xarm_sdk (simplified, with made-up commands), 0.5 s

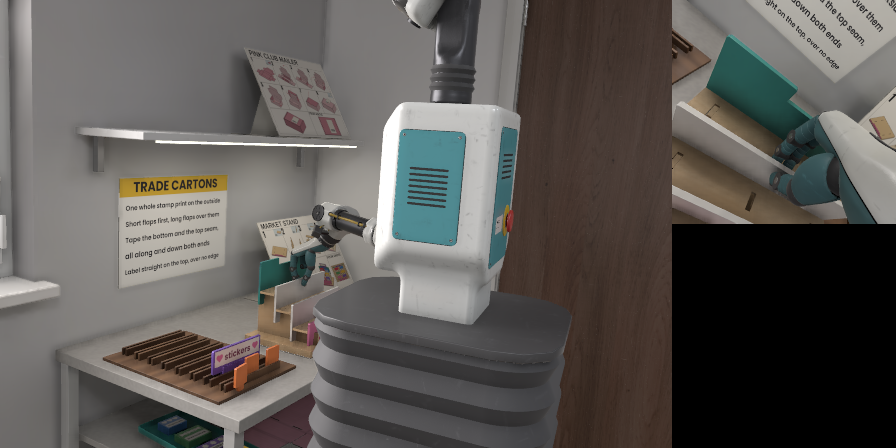R 527 -608 156, 5 -1 -100, 99 -10 6, 2, tips 16 39 125, 24 56 125, 7 56 125, -10 43 56, -22 42 51. Base. Camera -242 906 575, 40 -90 -15, -91 -41 6
arm.set_servo_cartesian([526.8, -608.2, 155.6, 176.8, 0.4, 84.0])
arm.set_gripper_position(17)
arm.move_thumb(15.7, 39.1, 124.5)
arm.move_index(24.0, 55.8, 125.5)
arm.move_middle(6.8, 56.1, 125.3)
arm.move_ring(-10.3, 42.8, 55.6)
arm.move_little(-22.1, 42.1, 50.6)
base.move(0.0, 0.0, 0.0)

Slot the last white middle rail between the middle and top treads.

arm.set_servo_cartesian([525.9, -608.5, 154.1, 177.0, 0.4, 83.9])
arm.set_gripper_position(151)
arm.move_thumb(15.6, 31.7, 124.6)
arm.move_index(23.8, 64.3, 124.9)
arm.move_middle(6.9, 63.1, 125.1)
arm.move_ring(-10.3, 41.0, 60.6)
arm.move_little(-21.5, 40.3, 55.5)
base.move(0.0, 0.1, 0.0)
